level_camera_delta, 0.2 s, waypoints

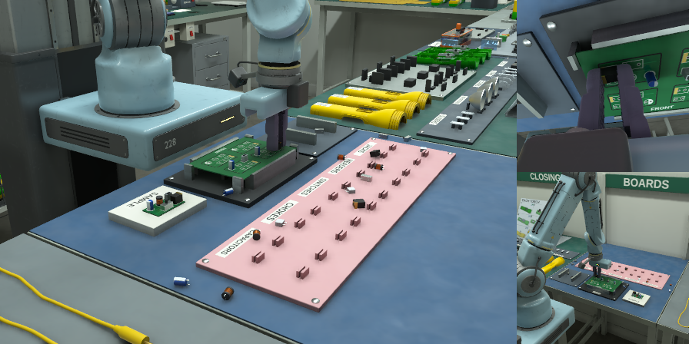R 32 282 816, 0 100 0, -54 0 -84, 12. Base. Camera 319, 0 38 92, 100 0 0

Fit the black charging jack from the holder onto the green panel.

R500501500501501501505 B500501500
